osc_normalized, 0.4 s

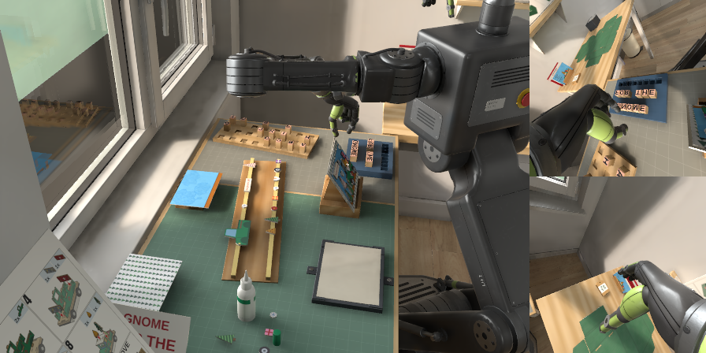R 448 -203 364, 0 0 -100, 100 0 0, 96, tips 15 -12 123, 21 106 124, 4 106 125, -13 107 122, -28 104 102. L 313 171 96, 1 0 -100, -6 100 0, 15, tips 15 -26 124, 15 -69 126, 6 -43 70, -10 -40 65, -22 -40 58. Base. Camera -885 923 853, 77 -33 -55, -39 -92 1

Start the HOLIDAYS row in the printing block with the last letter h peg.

[0.000, 0.000, 0.000, 0.000, 0.000, 0.000, -1.00, 0.000, 0.000, 0.000, 0.000, 0.000, 0.000, 0.000, 0.000, 0.000, 0.000, 0.000, 0.000, 0.000, 0.000, 0.000, 0.363, 0.192, -0.008, -0.006, 0.012, 0.695, 0.68, 0.000, 0.007, 0.000, 0.000, 0.000, 0.000, 0.000, 0.002, 0.017, 0.000, -0.003, 0.008, -0.002, 0.001, 0.009, 0.000, 0.000, 0.000]
